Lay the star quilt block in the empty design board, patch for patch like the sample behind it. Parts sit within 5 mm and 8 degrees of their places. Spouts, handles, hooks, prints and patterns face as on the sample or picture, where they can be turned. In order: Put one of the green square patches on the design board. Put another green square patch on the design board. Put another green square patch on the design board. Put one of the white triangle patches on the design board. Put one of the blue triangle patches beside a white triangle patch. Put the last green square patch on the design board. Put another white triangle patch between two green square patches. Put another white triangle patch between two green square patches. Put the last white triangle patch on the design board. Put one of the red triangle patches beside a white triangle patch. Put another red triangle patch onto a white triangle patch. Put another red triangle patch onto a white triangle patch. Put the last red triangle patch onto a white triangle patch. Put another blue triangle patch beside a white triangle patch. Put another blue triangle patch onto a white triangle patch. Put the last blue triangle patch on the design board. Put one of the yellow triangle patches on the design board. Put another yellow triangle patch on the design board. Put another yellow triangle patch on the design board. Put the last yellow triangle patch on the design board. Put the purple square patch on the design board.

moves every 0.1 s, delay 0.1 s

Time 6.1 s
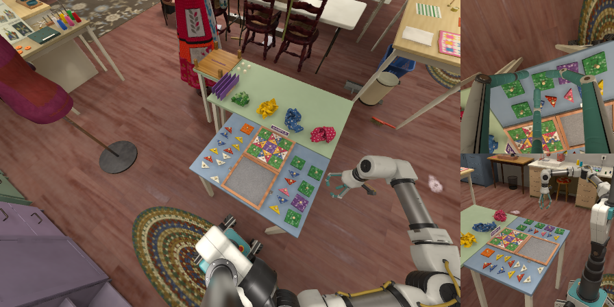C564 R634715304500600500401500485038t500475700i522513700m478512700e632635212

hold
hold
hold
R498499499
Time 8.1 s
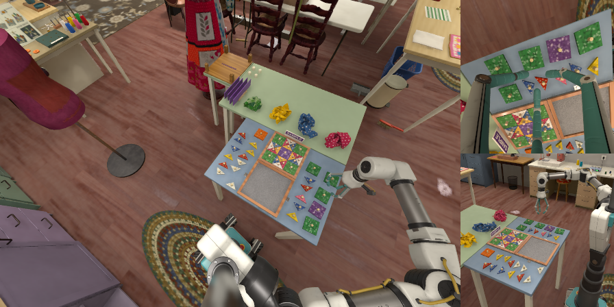C564 R636718304500600500401500485038t500475700i522513700m478512700e633637213

hold
hold
hold
hold
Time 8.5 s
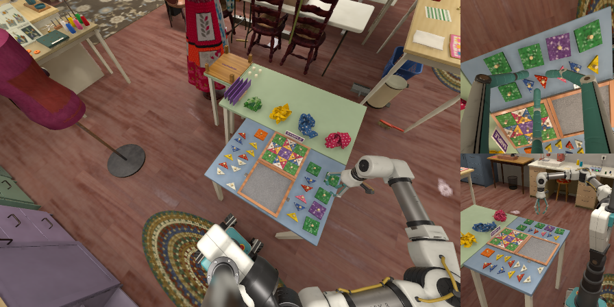C564 R636717305500600500401500485038t500475700i522513700m478512700e633636214

hold
R500506499500497500500 B500500500
R501512499500493500500
R505524498500486500500
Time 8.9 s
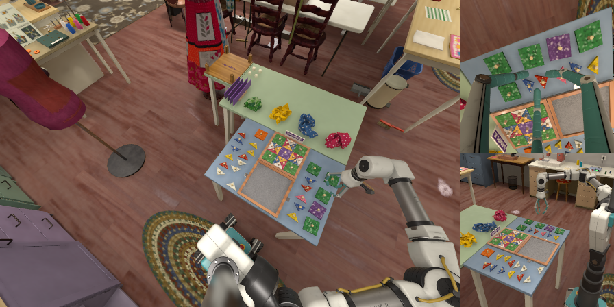C564 R636718305500600500401500484038t500475700i522513700m478512700e633637214

R509535498500480500500
R512547497500474500500
R513554497500472500500
R511553497500474499500
